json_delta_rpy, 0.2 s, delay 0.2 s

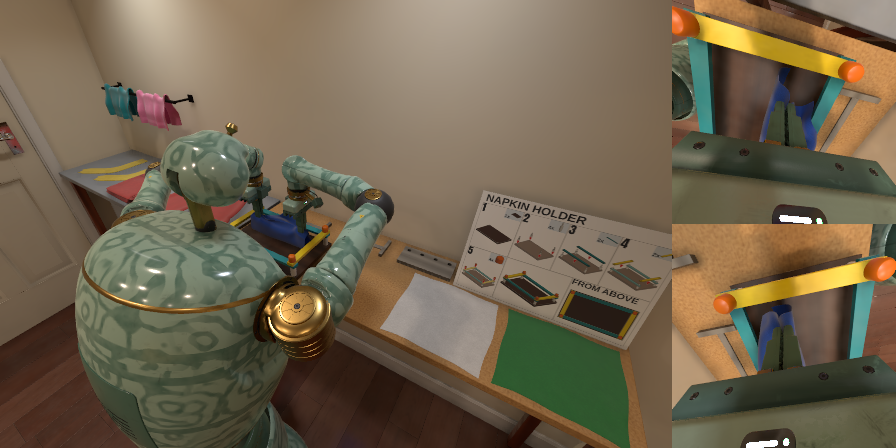R 502 57 109, 1 0 -100, -100 -1 -1, 2. L 504 250 102, 1 0 -100, 100 2 1, 2. Base. Camera -130 -466 687, 70 43 -57, 52 -85 0

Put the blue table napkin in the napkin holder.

{"right": {"position": {"x": -13.4, "y": 0.3, "z": -9.5}}, "left": {"position": {"x": -13.6, "y": -0.2, "z": -9.6}, "grip": 0.01}}
